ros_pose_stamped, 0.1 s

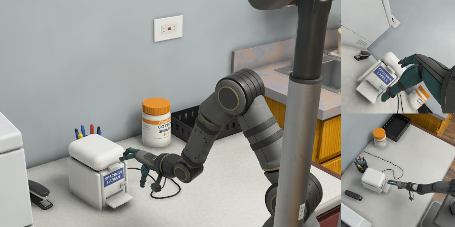R 558 118 155, 60 14 -79, 76 18 62, 81, tips 12 -11 103, 18 90 104, 3 89 105. Camera -560 785 920, 74 -53 -41, -58 -81 1
pose: {position: {x: 0.5576, y: 0.1181, z: 0.1549}, orientation: {x: 0.587, y: 0.741, z: 0.254, w: 0.206}}
gripper: {position: 0.0806}
thumb: {thumb_x: 0.0124, thumb_y: -0.0105, thumb_z: 0.1031}
index: {index_x: 0.0182, index_y: 0.0896, index_z: 0.1041}
middle: {middle_x: 0.0030, middle_y: 0.0893, middle_z: 0.1053}

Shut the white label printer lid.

pose: {position: {x: 0.5250, y: 0.1105, z: 0.1808}, orientation: {x: 0.587, y: 0.741, z: 0.253, w: 0.205}}
gripper: {position: 0.0804}
index: {index_x: 0.0183, index_y: 0.0900, index_z: 0.1041}
middle: {middle_x: 0.0031, middle_y: 0.0896, middle_z: 0.1052}
